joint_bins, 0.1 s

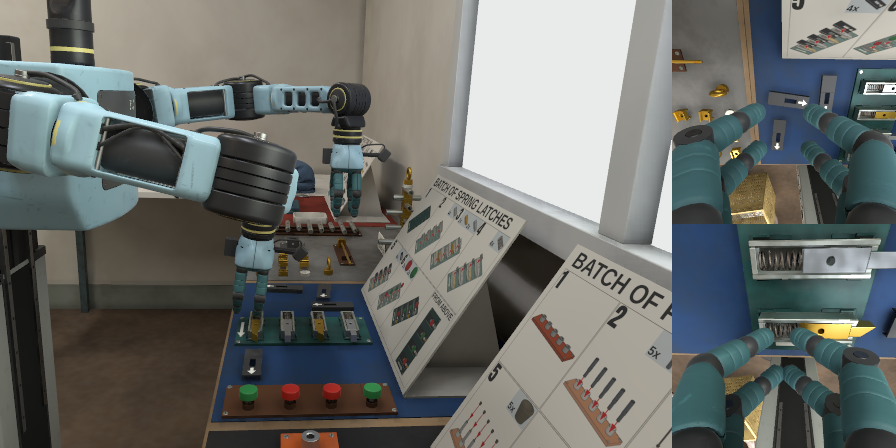R joints 81 17 -101 109 -96 77 2, 319 19 44, -12 5 -99, 0 -100 -5, 12, tips 19 -16 131, 19 13 131, -19 5 131, -19 -7 131. L joints 98 44 -93 94 -84 92 -41, 508 197 190, 0 0 -100, 0 -100 0, 30, tips 18 23 131, 19 -23 131, -19 -23 131, -19 23 131. Torso joints 664. Base. Camera 371 -888 419, 11 97 -24, 99 -10 4

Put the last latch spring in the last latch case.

128 128 127 128 128 127 128 0 128 128 128 128 128 128 128 128 128 128 128 128 128 128 128 128 128 128 128 69 128 128 128 128 128 128 128 128 128 128 128 128 128 128 128 128
